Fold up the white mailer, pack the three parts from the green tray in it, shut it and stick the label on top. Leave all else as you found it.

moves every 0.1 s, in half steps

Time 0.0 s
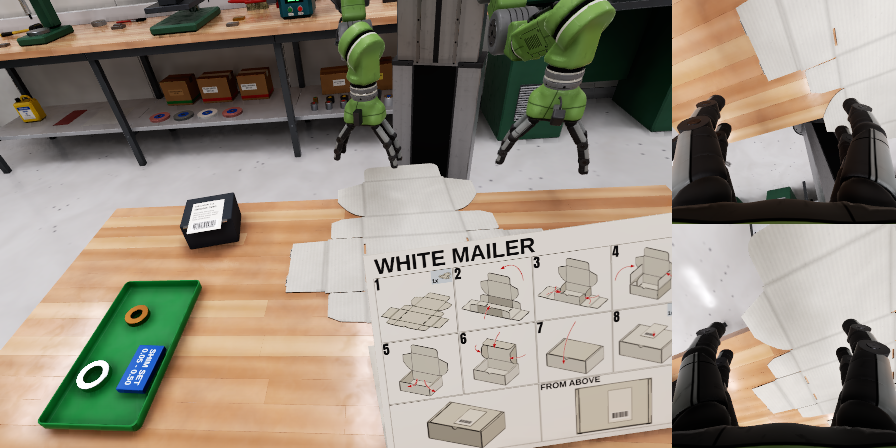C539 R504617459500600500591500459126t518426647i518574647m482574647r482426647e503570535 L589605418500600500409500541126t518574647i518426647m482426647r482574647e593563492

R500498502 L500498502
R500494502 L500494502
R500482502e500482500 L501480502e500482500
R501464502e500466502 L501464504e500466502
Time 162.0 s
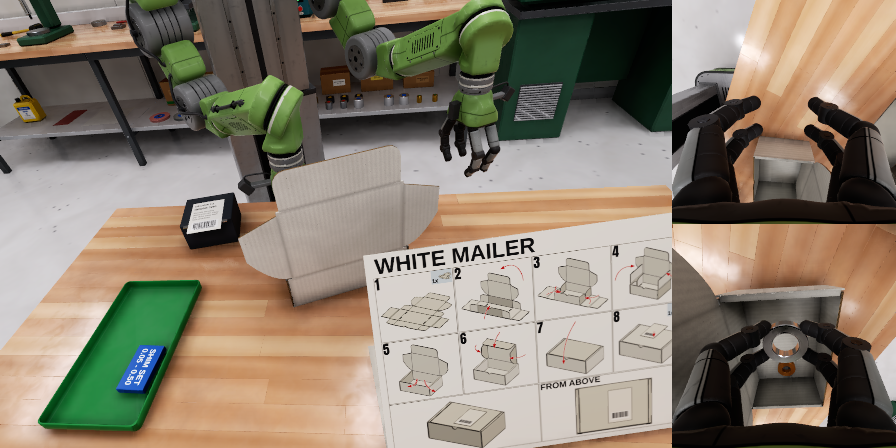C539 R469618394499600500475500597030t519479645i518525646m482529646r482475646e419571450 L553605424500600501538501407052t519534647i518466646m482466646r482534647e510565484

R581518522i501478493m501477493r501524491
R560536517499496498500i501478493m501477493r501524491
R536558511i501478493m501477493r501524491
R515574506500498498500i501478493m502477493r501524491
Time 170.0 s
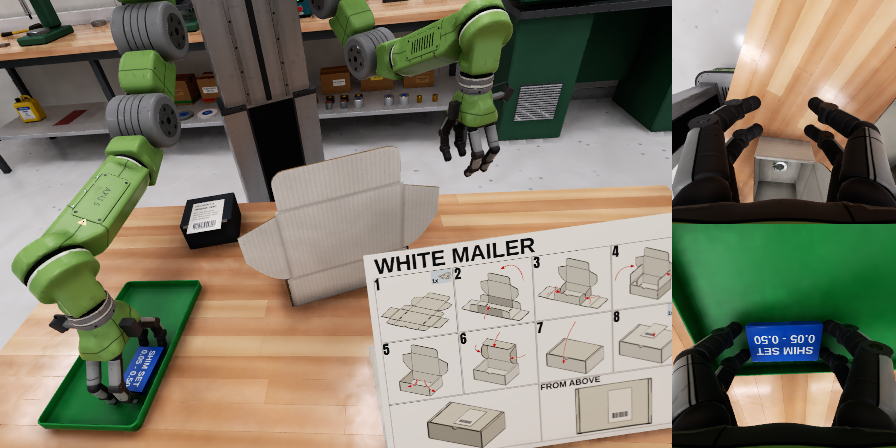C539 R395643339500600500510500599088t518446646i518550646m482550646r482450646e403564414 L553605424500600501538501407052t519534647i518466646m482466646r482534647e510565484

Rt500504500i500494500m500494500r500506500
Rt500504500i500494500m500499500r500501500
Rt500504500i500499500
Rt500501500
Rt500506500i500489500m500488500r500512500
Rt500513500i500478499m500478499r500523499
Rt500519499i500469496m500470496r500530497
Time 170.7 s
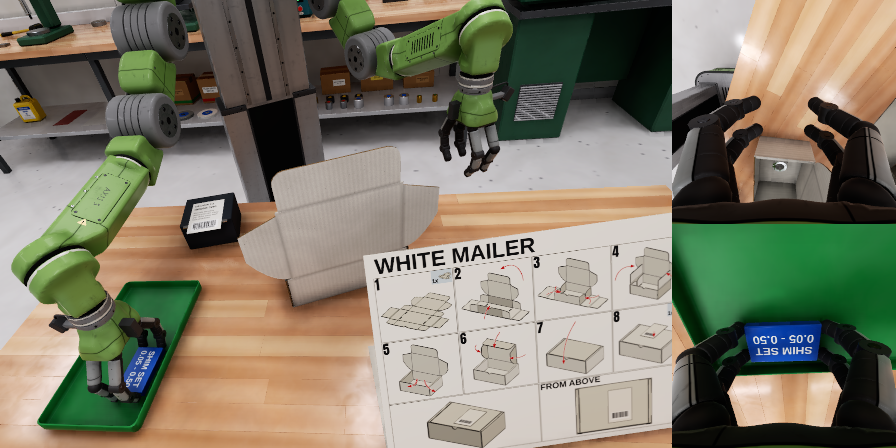C539 R395643339500600500510500599080t518451646i518547646m482547646r482451646e403564414 L553605424500600501538501407052t519534647i518466646m482466646r482534647e510565484

Rr500530497
hold
Rm500472497
Ri500472497
R501496502
R504476507
R509454515500498500500
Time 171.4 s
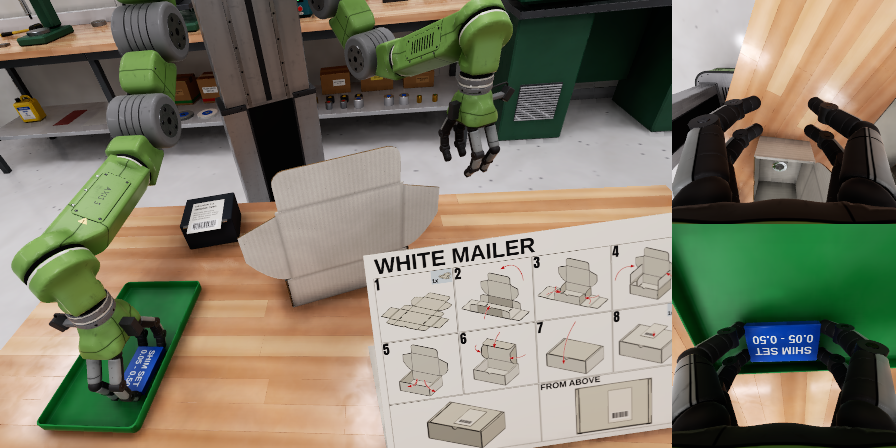C539 R395641339500600500510500600079t518451647i518546647m482546646r482451646e403564415 L553605424500600501538501407052t519534647i518466646m482466646r482534647e510565484

R521448532500496500500
R533452550500494500500
R545458569500492500500
R554462582500490500500
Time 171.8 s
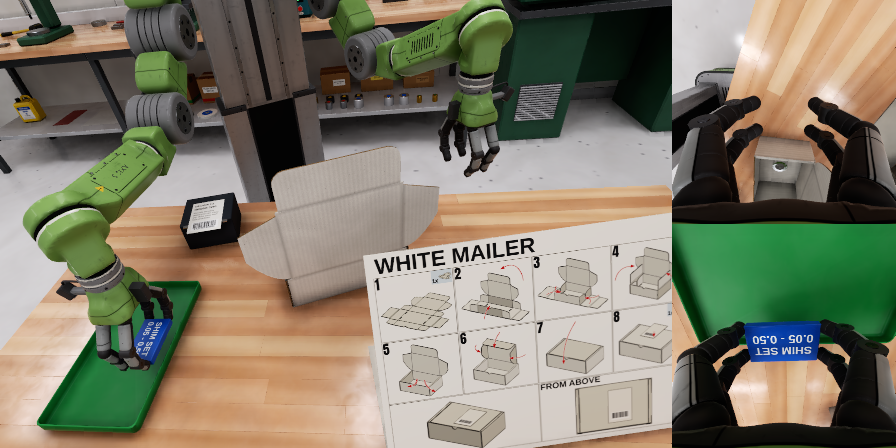C539 R401631349500600499506501600079t518451647i518546647m482546646r482451646e406568427 L553605424500600501538501407052t519534647i518466646m482466646r482534647e510565484

R559464587502490499500
R559464587502490499500
R559466587502490500500
R561468587502490500500
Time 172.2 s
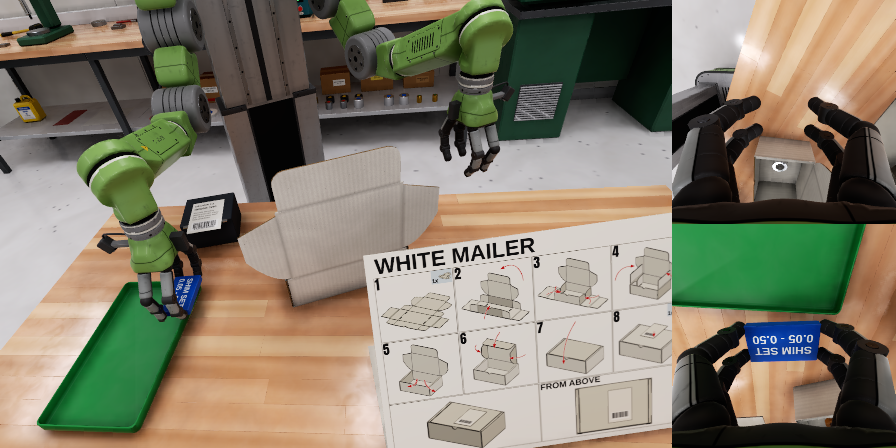C539 R412625365500600499500501600079t518451647i518546647m482546646r482451646e409571444 L553605424500600501538501407052t519534647i518466646m482466646r482534647e510565483

R564470582502488499500
R568474573502488499500
R580482559502488499500
R591490548502486499500
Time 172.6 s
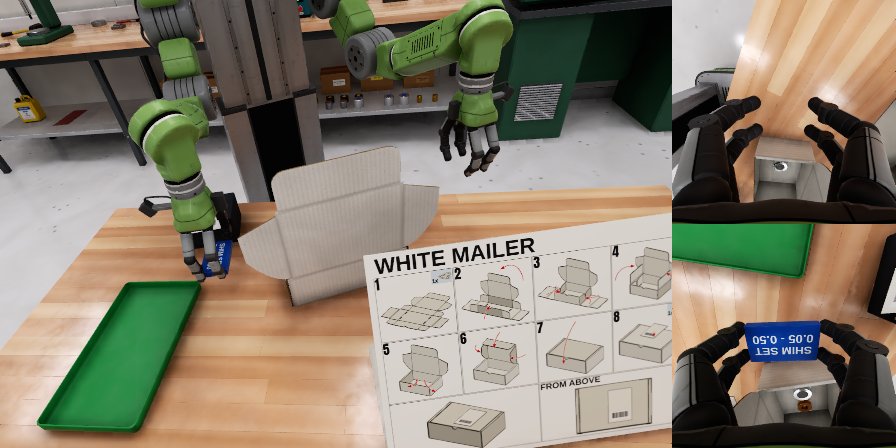C539 R429618382500600499490501600079t518451647i518546647m482546646r482451646e409571456 L553605424500600501538501407052t519534647i518466646m482466646r482534647e510565483

R600496537502484499500
R604498530500484498500
R605502526500486498500
R601506525500486498500
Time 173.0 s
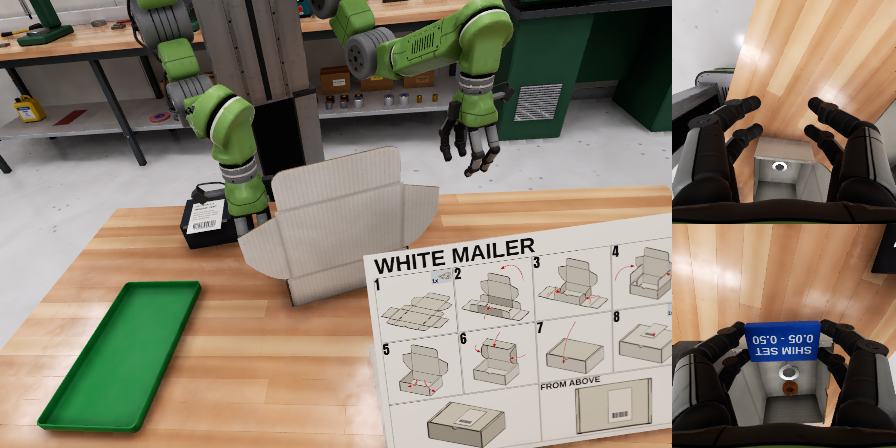C539 R450618389500600500479500598079t518451647i518546647m482546646r482451646e412572454 L553605424500600501538501407052t519534647i518466646m482466646r482534647e510565483

R583520521500488498500
R564538518500490498500
R536558511500494498500
R517574506
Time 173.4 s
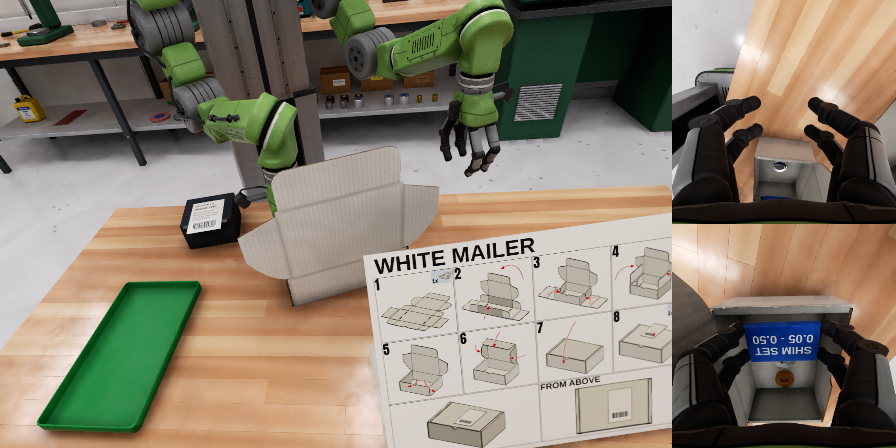C539 R464624392500600500472500596079t518451647i518546647m482546646r482451646e416573452 L553605424500600501538501407052t519534647i518466646m482466646r482534647e510565484

R505576503
R501570502
R500556502
R500542500
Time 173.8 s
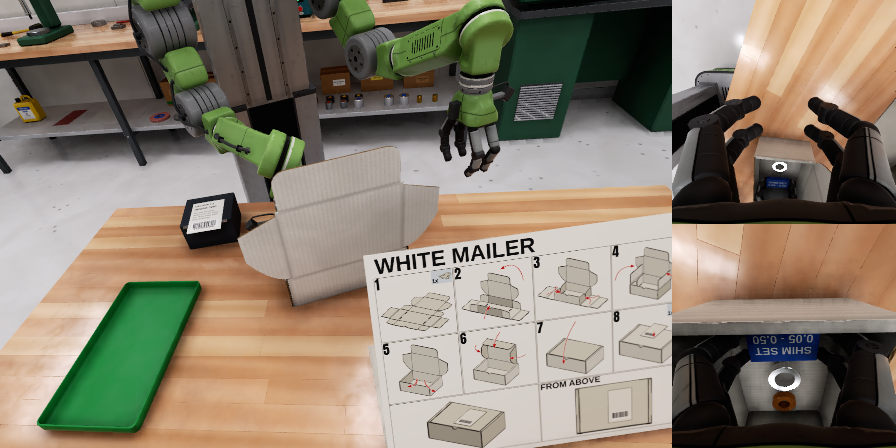C539 R465640393500600500472500596079t518451647i518546647m482546646r482451646e416576452 L553605424500600501538501407052t519534647i518466646m482466646r482534647e510565484

R498522501
R498506501
hold
hold
Rt500509500i500486499m500486499r500515500
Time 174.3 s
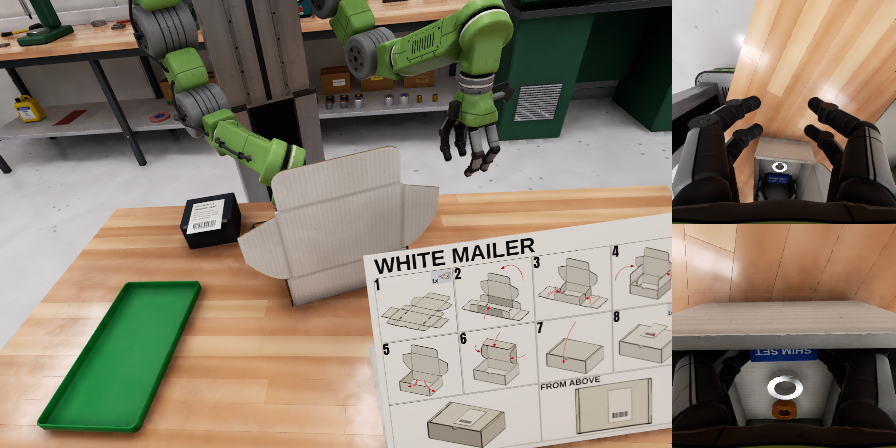C539 R465643393500600500472500596079t518451647i518546647m482546646r482451646e416576452 L553605424500600501538501407052t519534647i518466646m482466646r482534647e510565484

Rt500501500i500500501m500500501r500500501
Rt500499500i500501500m500501500r500499500
Rt500499500i500502500m500502500r500499500
Rt500498500i500502500m500502500r500499500
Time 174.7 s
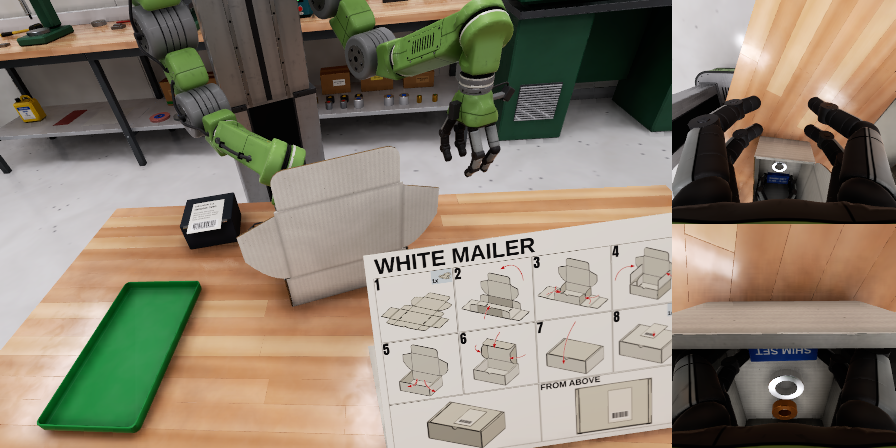C539 R465643392500600500472500596083t518449647i518548647m482549647r482449647e416576452 L553605424500600501538501407052t519534647i518466646m482466646r482534647e510565483

Rt500497500i500502500m500502500r500498500
Rt500493500i500509500m500508500r500493500
Rt500495500i500510500m500507500r500494500
Ri500510500r500496500
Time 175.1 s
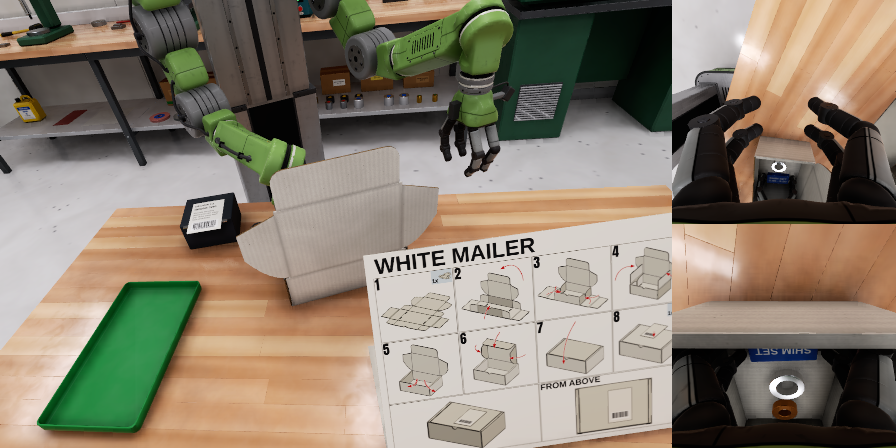C539 R465643393500600500472500596097t518443647i518556647m482555647r482443647e416576452 L553605424500600501538501407052t519534647i518466646m482466646r482534647e510565483

hold
Rt500501500i500500499
Ri500498500
Ri500497500
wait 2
R500458500e500502498 L468480482500504500500t500495500i500505500m500505500r500494500e493482496
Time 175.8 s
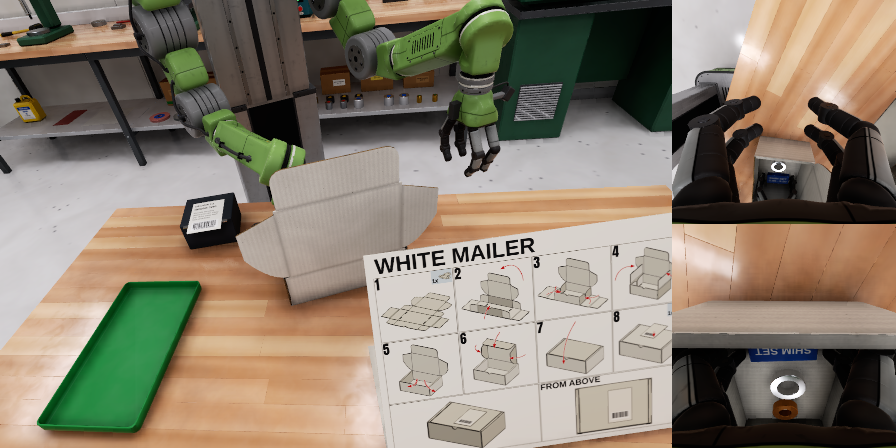C539 R465643393500600500472500596097t518444647i518557647m482556647r482443647e415576452 L553605424500600501538501407052t519534647i518466646m482466646r482534647e510565483

R498414500e500504498 L436460461500508500500t500489500i500511500m500511500r500489500e488462491
R494394499e503502495 L421450451500510500500t500488500i500511500m500512500r500488500e487452486
R486398499t500502500i500498500m500498500r500502500e504502493 L421452451498510500500t500490500i500511500m500511500r500490500e488452483
R477402492t500508500i500492500m500492500r500508500e506502491 L426454450498508500500t500493498i500510498m500510497r500489497e489452479
